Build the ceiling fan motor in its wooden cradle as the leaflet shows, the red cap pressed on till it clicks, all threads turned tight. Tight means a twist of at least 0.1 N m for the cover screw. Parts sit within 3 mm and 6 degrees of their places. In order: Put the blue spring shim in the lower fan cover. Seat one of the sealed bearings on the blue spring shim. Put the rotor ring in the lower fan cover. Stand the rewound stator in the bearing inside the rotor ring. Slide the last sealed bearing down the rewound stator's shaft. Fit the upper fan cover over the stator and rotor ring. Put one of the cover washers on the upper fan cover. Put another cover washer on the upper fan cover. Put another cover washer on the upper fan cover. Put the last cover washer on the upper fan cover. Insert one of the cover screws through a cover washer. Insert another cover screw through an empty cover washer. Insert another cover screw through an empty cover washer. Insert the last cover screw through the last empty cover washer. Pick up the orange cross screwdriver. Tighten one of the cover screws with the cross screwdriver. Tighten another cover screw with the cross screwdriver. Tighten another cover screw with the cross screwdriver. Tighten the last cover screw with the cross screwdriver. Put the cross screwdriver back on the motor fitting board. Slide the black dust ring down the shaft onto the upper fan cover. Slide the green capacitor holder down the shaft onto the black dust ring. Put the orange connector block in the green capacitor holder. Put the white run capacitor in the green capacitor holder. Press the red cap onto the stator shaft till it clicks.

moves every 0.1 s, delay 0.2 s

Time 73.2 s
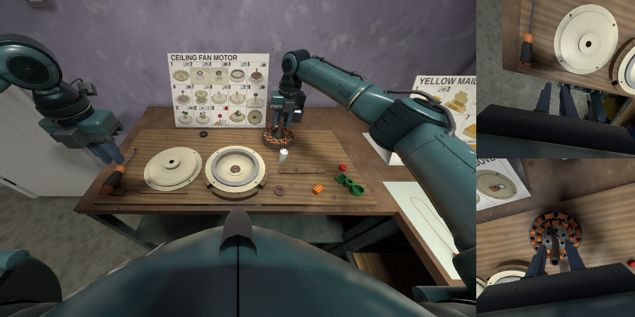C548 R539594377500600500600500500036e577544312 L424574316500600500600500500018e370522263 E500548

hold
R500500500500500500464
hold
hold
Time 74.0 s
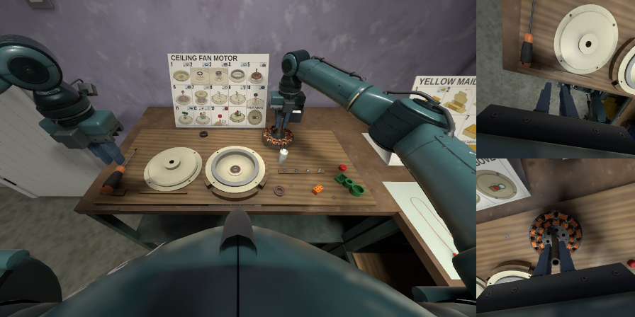C548 R539594377500600500600500500015e576544312 L424574316500600500600500500018e370522263 E500548

hold
R500487500
R499473499
R491458492
R481455482501499500500
R471460472e504485500
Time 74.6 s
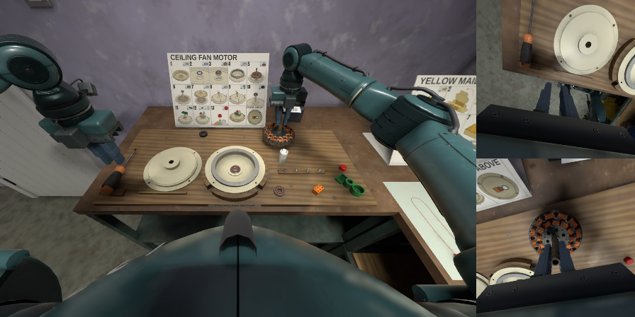C548 R539588376501600500600499499015e576543311 L424574316500600500600500500018e370522262 E500548

R467472467e503491500
R464484464500500500500e499497500
R462492463e497497501
R461497463e495493501 Le500500500
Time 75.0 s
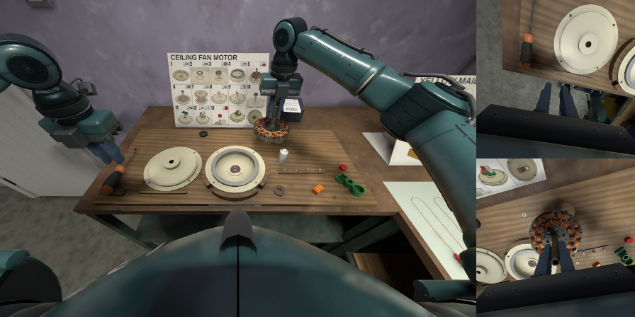C548 R527576364501600500600499500015e578537311 L424574316500600500600500500018e370521263 E500548

R462499464e492496502
R463500464e487501502
R463500465e484502504
R467501468e484502503
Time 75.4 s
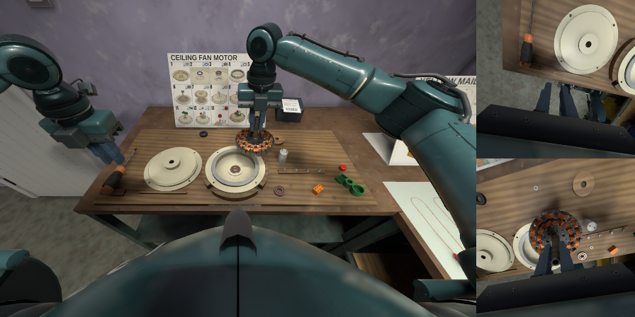C548 R511577349501600500600499500015e575537312 L424574316500600500600500500018e370522263 E500548

R473501473e487501502
R484504483e492504501
R493507492e495503501
R498504498e499500500
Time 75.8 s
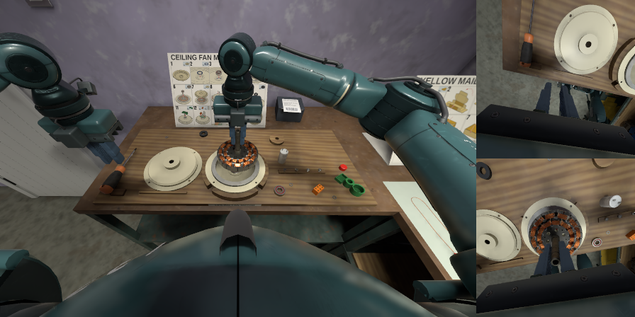C548 R498579336500600500600500500015e569538314 L424574316500600500600500500018e370522263 E500548

hold
hold
hold
hold
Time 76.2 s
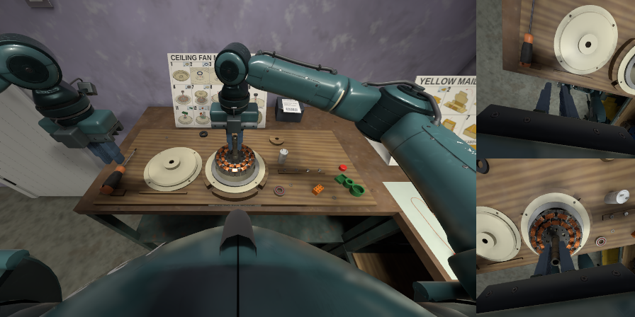C548 R497582335500600500600500500015e568540314 L424574316500600500600500500018e370521263 E500548

hold
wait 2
R500505500
R499515501
R500518501
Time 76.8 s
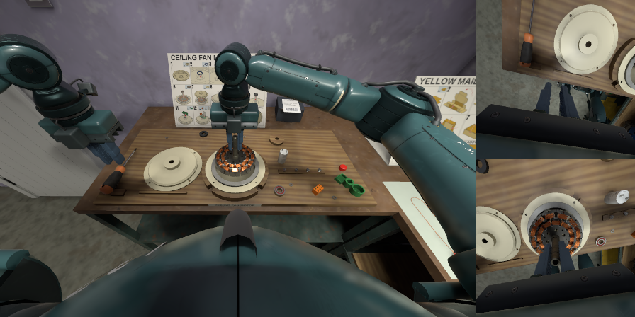C548 R497582335500600500600500500015e568540314 L424574316500600500600500500018e370522263 E500548

R500514500
R500511499
R500508499
R500503500
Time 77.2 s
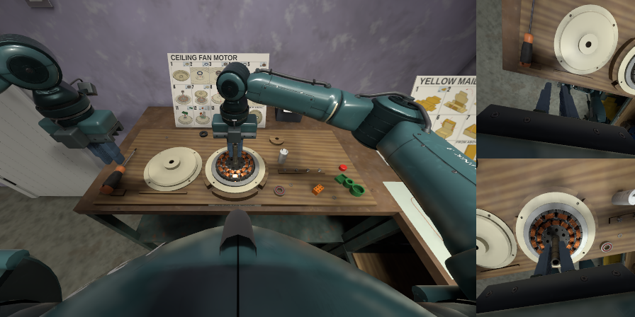C548 R497591335500600500600500500015e568544313 L424574316500600500600500500018e370522263 E500548

hold
hold
R500496500
hold
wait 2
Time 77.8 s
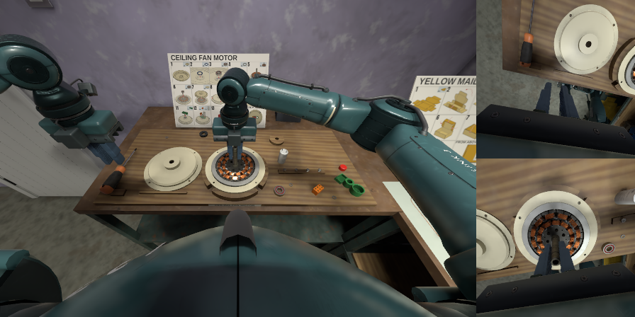C548 R497593335500600500600500500015e568546313 L424574316500600500600500500018e370522263 E500548

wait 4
R500496499500500500533
R500500499
hold
hold
hold
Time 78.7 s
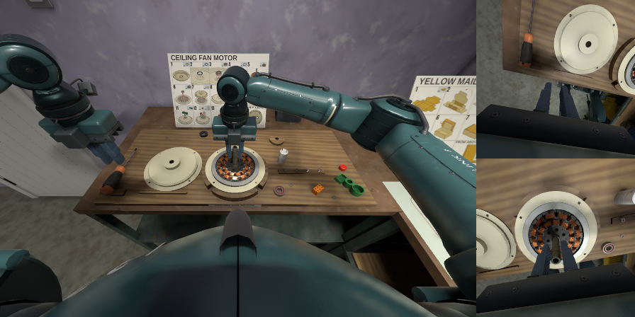C548 R496592336500600500600500500026e568545313 L424574316500600500600500500018e370522263 E500548

hold
R500500500
R500492500
R500480500
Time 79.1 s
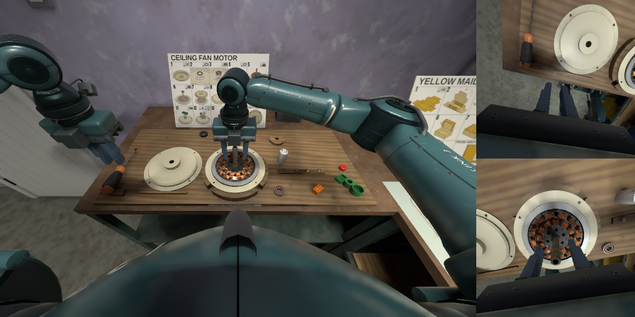C548 R497593336500600500600500500048e568546313 L424574316500600500600500500018e370522263 E500548

R504469498
R510462494e510474500
R522471488e523475496
R536490480e538490491
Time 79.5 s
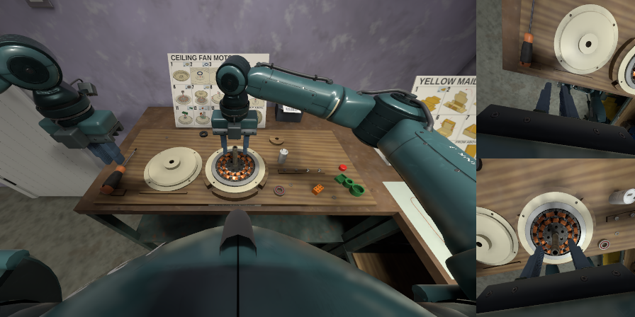C548 R497585335500600500600500500048e568542314 L424574316500600500600500500018e370522263 E500548

R542512477500500500500e545504487
R540527478e543514484
R537535479
R537537480500500499500
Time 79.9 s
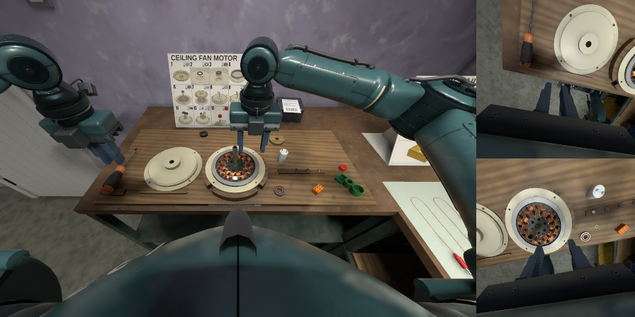C548 R510580328500600500600500500048e583537310 L424574316500600500600500500018e370522263 E500548

R534534482
R530530484
R521525489
R511519494
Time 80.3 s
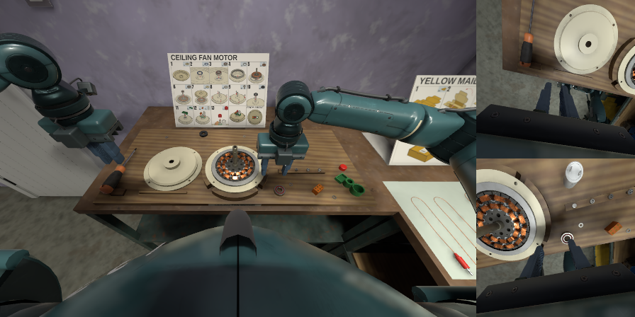C548 R526594319500600500600500500048e599545301 L424574316500600500600500500018e370522263 E500548

R503512498
hold
R500501500
hold
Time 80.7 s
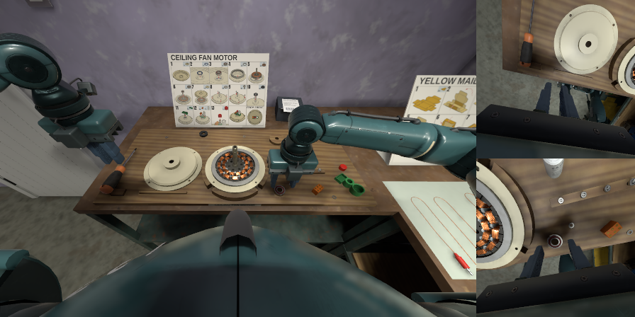C548 R532603316500600500600500500048e605549297 L424574316500600500600500500018e370522263 E500548

hold
R500501500
R499508500500501500500
R499515500
R499516500
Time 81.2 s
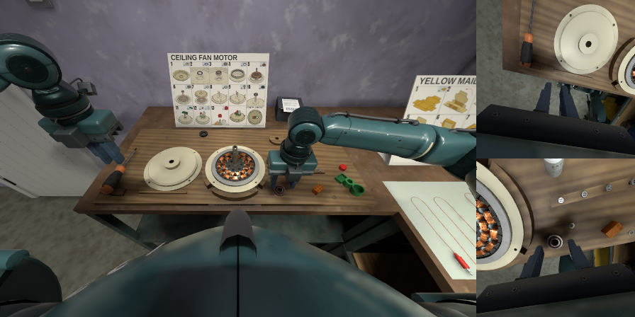C548 R532604316500600500600500500048e605549297 L424574316500600500600500500018e370522263 E500548

R500513500
R500507500
hold
hold
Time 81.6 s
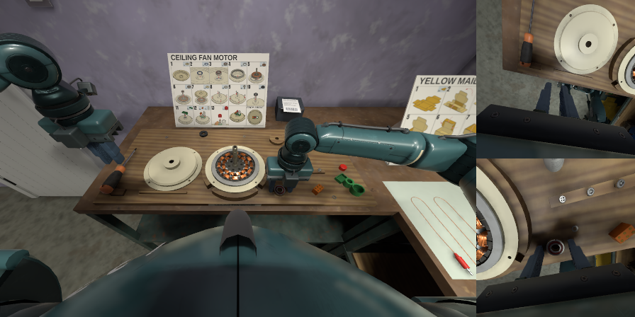C548 R532610316500600500600500500048e604552296 L424574316500600500600500500018e370522263 E500548

R500500500500500500474
hold
hold
hold
hold
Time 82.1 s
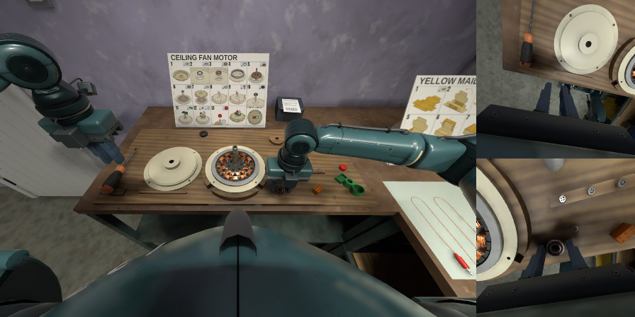C548 R532610316500600500600500500036e604552296 L424574316500600500600500500018e370522263 E500548

hold
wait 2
R499487500
R497475502
R486468508e487483513
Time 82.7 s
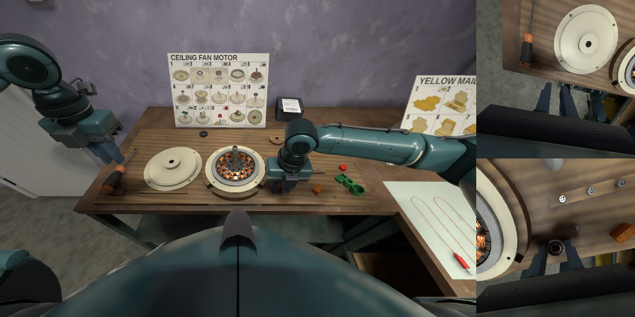C548 R532610316500600500600500499033e604552296 L424574316500600500600500500018e370521263 E500548

R475466514
R469464517
R468465518
R468466518500500501500
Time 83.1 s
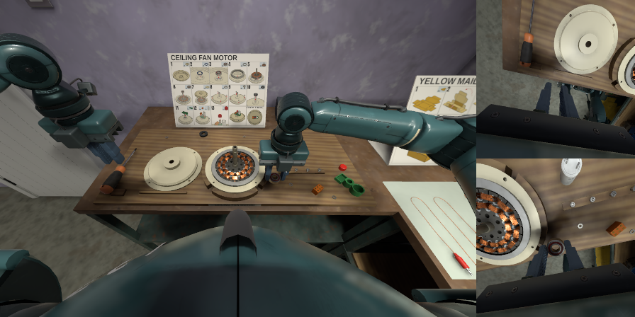C548 R524596320501600500600499499033e599546301 L424574316500600500600500500018e370522263 E500548

R467466518
R467467518
R467469518
R470476517
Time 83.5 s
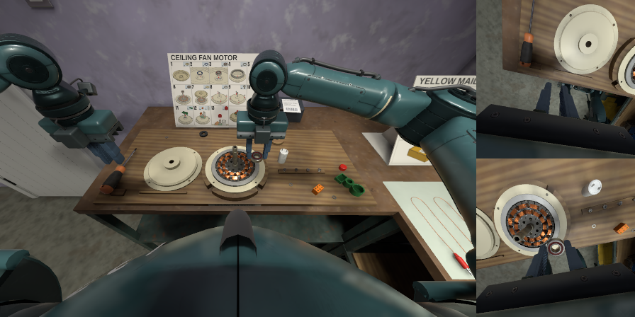C548 R510581328500600500600500499033e584539309 L424574316500600500600500500018e370522263 E500548

R473484515
R483496510
R491505505
R497506502
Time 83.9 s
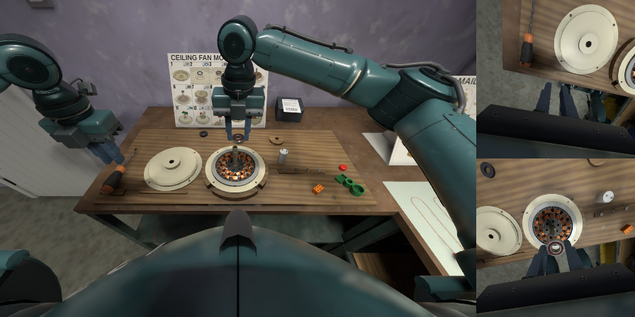C548 R498572335500600500600500499033e570533313 L424574316500600500600500500018e370522263 E500548

hold
hold
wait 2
R500509501
R500517501
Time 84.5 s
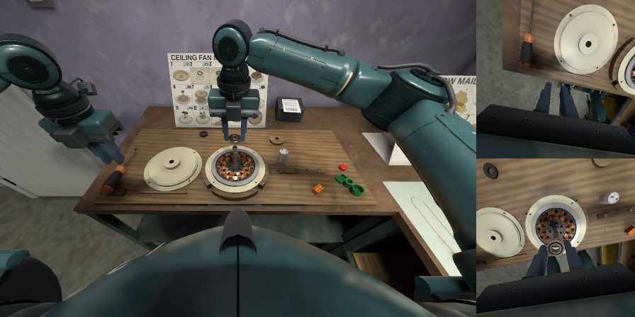C548 R497574336500600500600500499033e567533314 L424574316500600500600500500018e370522263 E500548

R501517501e502507500
R501513500e502504500
R500511500e501503500
R499508500
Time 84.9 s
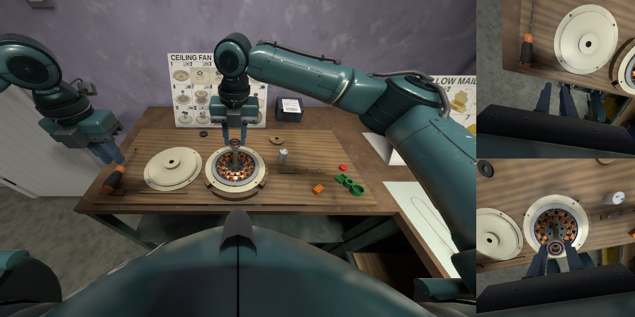C548 R497579336500600500600500499033e568536314 L424574316500600500600500500018e370522263 E500548

R500506500
hold
hold
R500500501500500500500
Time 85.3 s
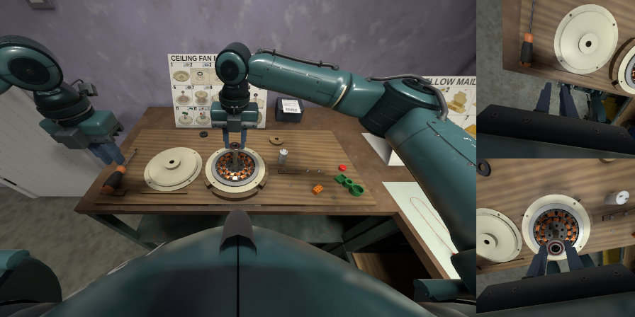C548 R497582336500600501600500499033e568537314 L424574316500600500600500500018e370522263 E500548

hold
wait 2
R500500500500500500510
hold
hold
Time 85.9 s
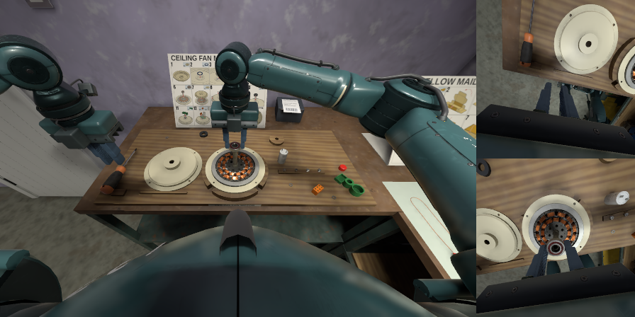C548 R497582336500600500600500499033e568537314 L424574316500600500600500500018e370522263 E500548

hold
hold
R500499500
R500496500
R500494499499500499500
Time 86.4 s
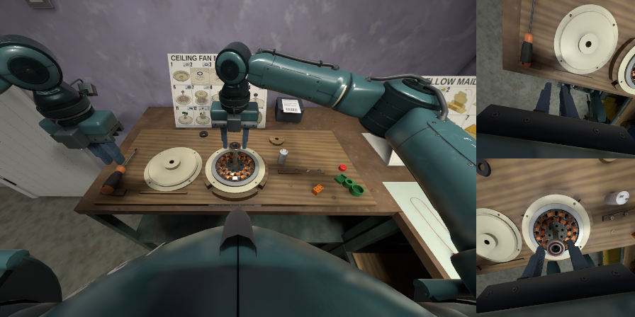C548 R497582336500600500600500499043e568537314 L424574316500600500600500500018e370522263 E500548

R500493499
hold
R500498500
hold
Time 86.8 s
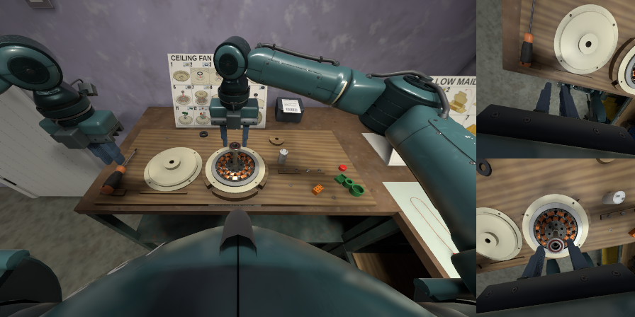C548 R497579336501600500600499499043e568536314 L424574316500600500600500500018e370522263 E500548

hold
R500500501500500500475
hold
hold
hold
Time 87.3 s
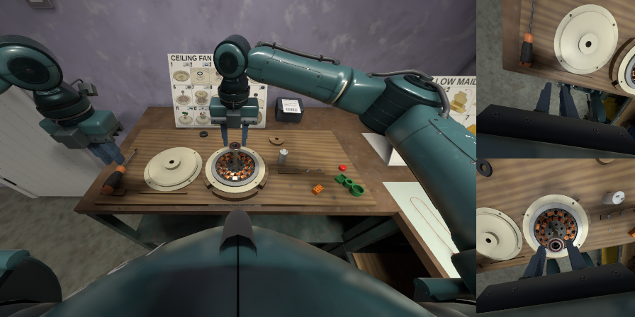C548 R497579336500600499600500499036e567536314 L424574316500600500600500500018e370522263 E500548

hold
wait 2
R500505500
R500511500
R500515500
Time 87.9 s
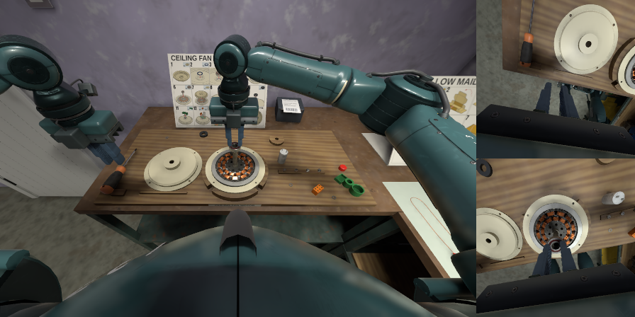C548 R497579336500600499600499499018e567536314 L424574316500600500600500500018e370522263 E500548

R500519500500500500500
R500523500
R501525500
R501526500
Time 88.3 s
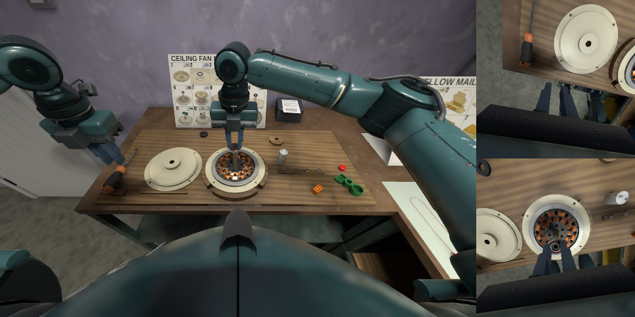C547 R496582337500600500600500499018e568538314 L424574316500600500600500500018e370522264 E500548

R500527500
R500526500
R500526500
R500527500
